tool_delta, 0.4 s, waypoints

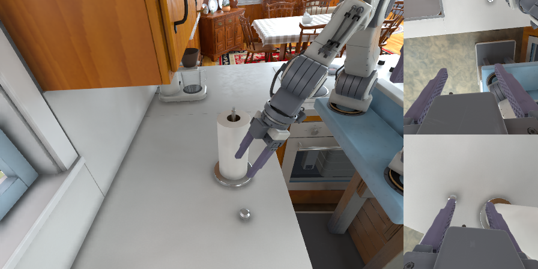R 78 401 383, -41 91 0, -35 -15 93, 51. L 252 132 227, 0 100 0, 5 0 100, 80. Camera 599, -5 61 79, 100 8 0

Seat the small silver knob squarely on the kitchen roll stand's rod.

R455451631526459460500 L500500500
